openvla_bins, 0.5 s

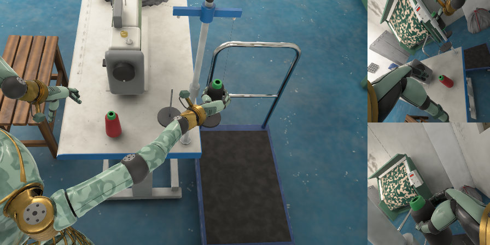R 104 -101 1115, 11 -66 74, 99 16 -1, 39, tips 13 12 104, 17 62 105, 3 64 106. L -352 -38 1029, -9 55 83, -66 59 -46, 81, tips 13 10 103, 18 -89 104, 3 -89 105. Camera 1941, 8 -55 -83

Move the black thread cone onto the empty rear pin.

124 148 158 128 128 128 77 128 128 128 128 128 128 128 128 128 125 148 158 128 128 128 255 128 128 128 128 128 128 128 128 128
